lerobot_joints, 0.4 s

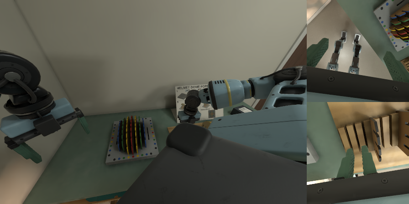R joints 63 110 -71 126 88 -65 58, 245 -510 149, -1 0 -100, -63 -78 0, 16. L joints 115 6 -78 86 -81 104 -98, 431 -31 358, 0 0 -100, 0 -100 0, 110. Torso joints 484. Base. Head -49 34. Camera 115 -66 624, 54 -62 -56, -75 -66 0
{"right_j1.pos": 62.7, "right_j2.pos": 109.6, "right_j3.pos": -70.9, "right_j4.pos": 126.4, "right_j5.pos": 88.0, "right_j6.pos": -64.9, "right_j7.pos": 58.5, "right_grip.pos": 15, "left_j1.pos": 115.2, "left_j2.pos": 6.3, "left_j3.pos": -77.7, "left_j4.pos": 86.1, "left_j5.pos": -81.0, "left_j6.pos": 103.8, "left_j7.pos": -98.0, "left_grip.pos": 100, "t1.pos": 483.5, "forward.pos": 0.0, "left.pos": 0.0, "turn_left.pos": 0.0, "pan.pos": -48.7, "tilt.pos": 34.4}

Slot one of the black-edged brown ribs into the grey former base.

{"right_j1.pos": 62.0, "right_j2.pos": 116.6, "right_j3.pos": -78.3, "right_j4.pos": 126.7, "right_j5.pos": 88.4, "right_j6.pos": -56.8, "right_j7.pos": 51.3, "right_grip.pos": 15, "left_j1.pos": 115.4, "left_j2.pos": 6.3, "left_j3.pos": -77.6, "left_j4.pos": 86.1, "left_j5.pos": -81.0, "left_j6.pos": 103.9, "left_j7.pos": -98.0, "left_grip.pos": 100, "t1.pos": 483.0, "forward.pos": -0.1, "left.pos": 0.0, "turn_left.pos": 0.0, "pan.pos": -48.7, "tilt.pos": 34.4}
